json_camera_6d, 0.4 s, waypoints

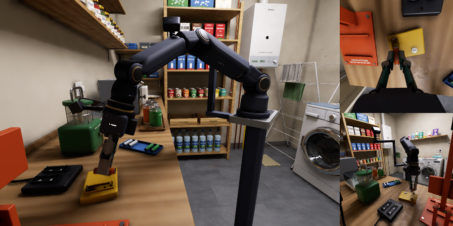R -154 126 377, -28 96 8, -12 -12 98, 13. Camera 288, 0 -97 -24
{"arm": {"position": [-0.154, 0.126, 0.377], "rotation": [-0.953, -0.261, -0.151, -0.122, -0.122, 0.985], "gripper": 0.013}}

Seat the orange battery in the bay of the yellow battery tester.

{"arm": {"position": [-0.168, 0.139, 0.372], "rotation": [-0.927, -0.129, -0.353, -0.321, -0.219, 0.921], "gripper": 0.000}}
